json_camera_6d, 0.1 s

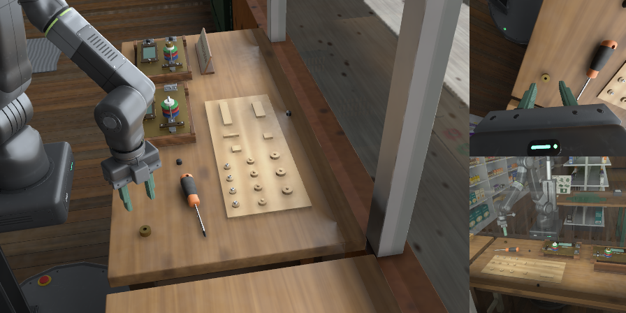R -207 92 1087, 5 78 62, 78 -42 47, 45. Base. Camera 815, -4 -79 -61
{"arm": {"position": [-0.207, 0.092, 1.087], "rotation": [-0.623, -0.463, 0.631, 0.781, -0.416, 0.466], "gripper": 0.045}, "base": [0.000, 0.000, 0.000]}

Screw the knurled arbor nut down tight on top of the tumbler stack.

{"arm": {"position": [-0.204, 0.128, 1.100], "rotation": [-0.623, -0.458, 0.634, 0.781, -0.413, 0.469], "gripper": 0.045}, "base": [0.000, 0.000, 0.000]}
